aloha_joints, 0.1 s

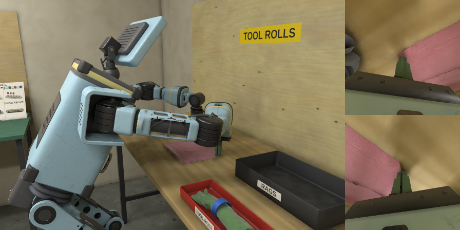R joints 109 25 -82 82 79 -90 11, 579 -124 14, 0 2 -100, 71 -70 -1, 2. L joints 118 22 -94 75 89 -84 7, 599 123 20, -1 0 -100, -72 -70 1, 0. Torso joints 349. Base. Camera -80 -1161 501, 37 90 -24, 92 -39 -2
[2.053, 0.386, -1.636, 1.309, 1.546, -1.473, 0.129, 0.00, 1.906, 0.437, -1.430, 1.430, 1.384, -1.579, 0.187, 0.02, 0.349, 0.000, 0.000, 0.000]

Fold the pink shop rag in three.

[2.058, 0.380, -1.636, 1.303, 1.545, -1.480, 0.129, 0.02, 1.901, 0.437, -1.434, 1.426, 1.379, -1.573, 0.185, 0.01, 0.349, 0.000, 0.000, 0.000]
